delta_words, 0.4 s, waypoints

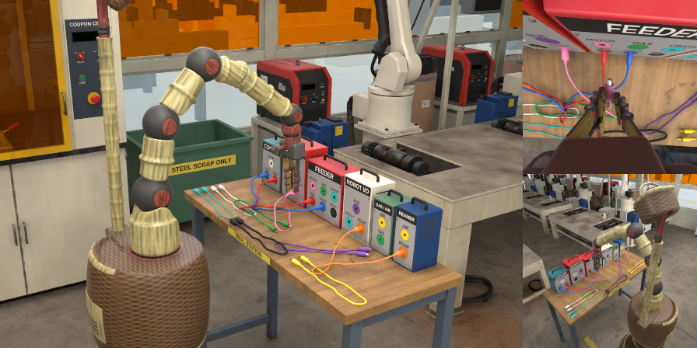R 126 821 2172, 6 100 5, 60 0 -80, 16. Base. Camera 958, 0 34 94, 100 -1 0

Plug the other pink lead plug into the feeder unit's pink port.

R right 17 down 34 near 78 tipnear 2 ccw 21 tipleft 1 close 16 B500500500
